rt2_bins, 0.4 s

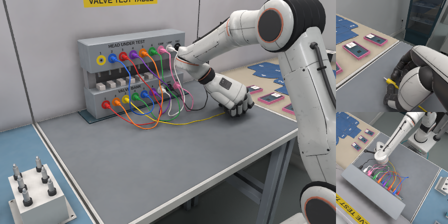R 594 -237 853, 23 -44 -87, -89 -46 0, 4, tips 24 48 155, 25 85 157, 9 61 105, -14 57 94, -30 55 84. Base. Camera -83 460 1312, 77 -45 -45, -50 -87 1

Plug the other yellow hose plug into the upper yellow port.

0 128 128 124 128 128 128 255 128 129 127 128 125 128 128 128 128 128 128 128 128 128 128 128 128 128
